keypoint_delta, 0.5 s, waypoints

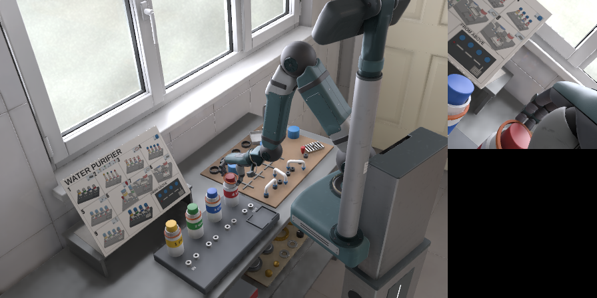R -40 1004 1256, -25 96 11, -76 -27 59, 50, tips 15 10 124, 21 75 125, 4 75 125. Base. Camera 1166, -4 57 82, 100 6 0

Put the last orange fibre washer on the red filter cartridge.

R489506508504496498525513481t500512499i500494499m500495499 B500500500
